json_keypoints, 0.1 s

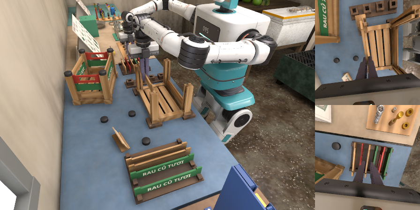R 423 -454 90, 0 0 -100, -100 -2 0, 20. L 442 -11 181, 0 0 -100, -100 -2 0, 6. Base. Camera 632 772 667, -24 -73 -64, -95 31 -1
{"right": {"points": [423.4, -454.5, 209.8, 443.6, -453.9, 89.8, 403.3, -454.9, 89.8]}, "left": {"points": [441.6, -11.2, 300.8, 429.0, -11.1, 180.7, 454.8, -10.7, 180.8]}, "base": [0.0, 0.0, 0.000]}

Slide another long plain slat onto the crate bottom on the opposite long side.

{"right": {"points": [423.5, -454.1, 209.8, 443.7, -453.8, 89.8, 403.4, -454.8, 89.8]}, "left": {"points": [441.6, -10.5, 255.3, 431.7, -10.3, 135.3, 451.7, -10.0, 135.3]}, "base": [-0.1, 0.0, 0.000]}
